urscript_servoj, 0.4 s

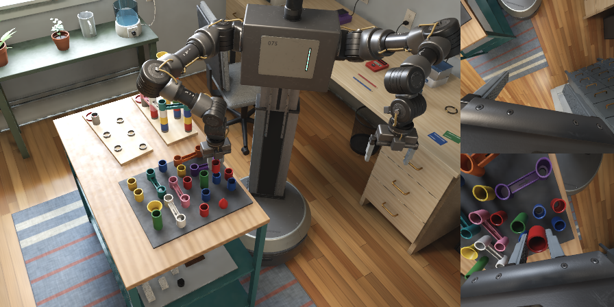R joints 92 34 -119 124 -66 -13 152, 388 -238 146, 0 1 -100, -41 91 0, 35. L joints 130 32 -129 91 -74 32 142, 539 329 419, 1 0 -100, 0 100 0, 110. Torso joints 858. Base. Camera 1524 -93 1368, -70 -6 -71, -11 99 3
servoj([1.6131, 0.5998, -2.0701, 2.1667, -1.1446, -0.2192, 2.6524]) # right
rq_move(175) # right
servoj([2.2649, 0.5630, -2.2538, 1.5942, -1.2962, 0.5670, 2.4749]) # left
rq_move(0) # left
set_torso([0.858])
set_base([0.000, 0.000, 0.0000])

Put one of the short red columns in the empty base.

servoj([1.6927, 0.9228, -2.1430, 2.3129, -1.1616, -0.2423, 2.4608]) # right
rq_move(196) # right
servoj([2.2653, 0.5629, -2.2530, 1.5964, -1.2962, 0.5657, 2.4773]) # left
set_base([0.000, 0.000, -0.0002])
